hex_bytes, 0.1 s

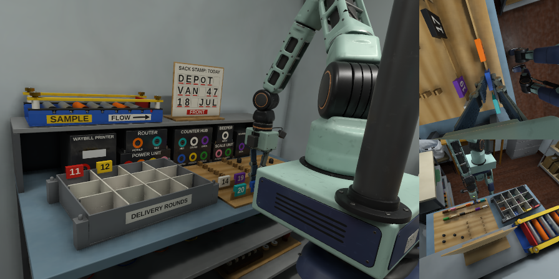R 189 335 866, 1 100 0, 60 -1 -80, 15. Base. Camera 1171, 2 23 97, 100 -9 0

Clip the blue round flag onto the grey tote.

800800800800800800FFF800800800
